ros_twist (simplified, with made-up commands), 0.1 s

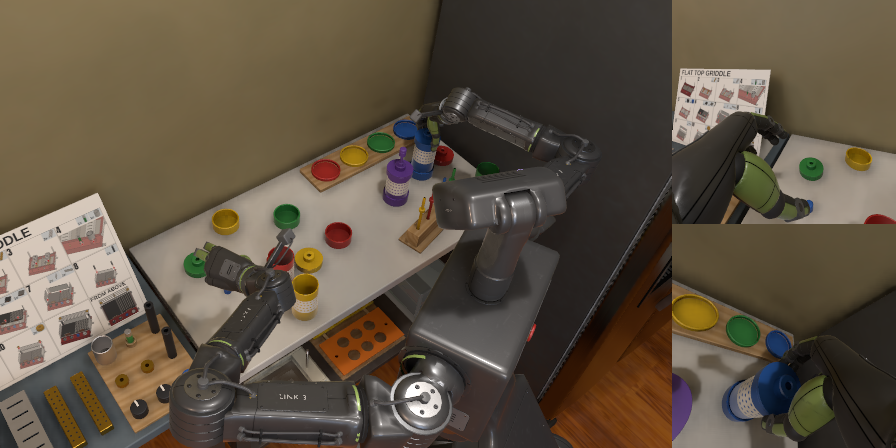R 347 -637 972, -3 -5 -100, 71 -70 2, 61, tips 15 8 125, 24 85 125, 7 83 125, -10 43 56, -22 42 51. L 531 19 1042, 38 -52 -77, -92 -26 -28, 81, tips 15 1 124, 24 -94 125, 6 -94 125, -10 -40 66, -22 -39 59. Base. Camera -28 694 2148, 28 -60 -75, -88 -48 5

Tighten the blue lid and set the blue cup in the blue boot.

right_twist: {linear: {x: 0.005, y: -0.004, z: -0.060}, angular: {x: 0.00, y: 0.00, z: 0.00}}
right_gripper: {position: 0.045}
right_thumb: {thumb_x: 0.000, thumb_y: 0.000, thumb_z: 0.000}
right_index: {index_x: 0.000, index_y: 0.000, index_z: 0.000}
right_middle: {middle_x: 0.000, middle_y: 0.000, middle_z: 0.000}
right_ring: {ring_x: 0.000, ring_y: 0.000, ring_z: 0.000}
right_little: {little_x: 0.000, little_y: 0.000, little_z: 0.000}
left_twist: {linear: {x: 0.000, y: 0.000, z: 0.000}, angular: {x: 0.00, y: 0.00, z: 0.00}}
left_gripper: {position: 0.081}
left_thumb: {thumb_x: 0.000, thumb_y: 0.000, thumb_z: 0.000}
left_index: {index_x: 0.000, index_y: 0.000, index_z: 0.000}
left_middle: {middle_x: 0.000, middle_y: 0.000, middle_z: 0.000}
left_ring: {ring_x: 0.000, ring_y: 0.000, ring_z: 0.000}
left_little: {little_x: 0.000, little_y: 0.000, little_z: 0.000}
cmd_vel: {linear: {x: 0.000, y: 0.000}, angular: {z: 0.00}}
